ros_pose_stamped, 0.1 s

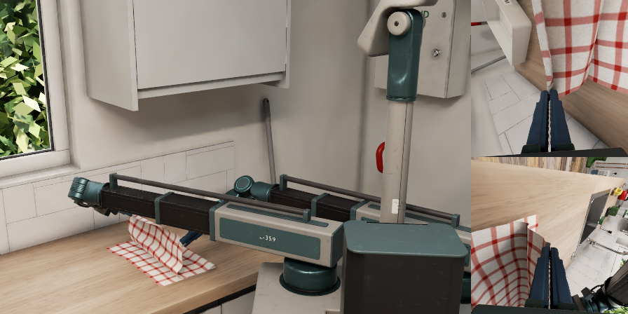R 305 533 1024, -36 73 -58, -42 43 80, 2. L 514 763 1026, 73 -38 -57, -41 42 -81, 2. Camera -1239 206 1742, 95 11 -28, 11 -99 0
right_pose: {position: {x: 0.3052, y: 0.5330, z: 1.0241}, orientation: {x: 0.279, y: -0.843, z: -0.455, w: 0.060}}
right_gripper: {position: 0.0018}
left_pose: {position: {x: 0.5135, y: 0.7625, z: 1.0256}, orientation: {x: -0.388, y: 0.796, z: -0.374, w: 0.276}}
left_gripper: {position: 0.0024}

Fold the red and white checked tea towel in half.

right_pose: {position: {x: 0.3343, y: 0.5034, z: 1.0444}, orientation: {x: 0.264, y: -0.823, z: -0.496, w: 0.080}}
right_gripper: {position: 0.0000}
left_pose: {position: {x: 0.5447, y: 0.7313, z: 1.0461}, orientation: {x: -0.385, y: 0.770, z: -0.418, w: 0.290}}
left_gripper: {position: 0.0000}
